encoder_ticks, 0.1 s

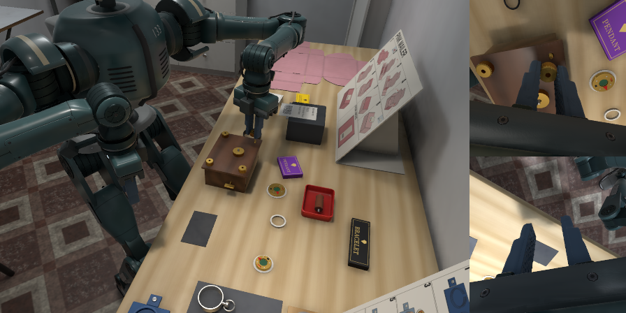R joints 90 62 -81 134 -83 97 2, 321 -215 133, 0 0 -100, -94 33 0, 31. L joints 87 47 -83 124 -89 95 165, 362 156 107, 0 0 -100, 100 -3 0, 18. Torso joints 324. Base. Camera 804 -472 646, -48 60 -63, 77 64 2
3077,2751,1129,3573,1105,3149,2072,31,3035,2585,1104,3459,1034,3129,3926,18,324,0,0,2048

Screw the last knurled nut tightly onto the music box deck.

3077,2751,1129,3573,1105,3149,2072,31,3032,2587,1102,3459,1031,3127,3921,0,324,0,0,2048
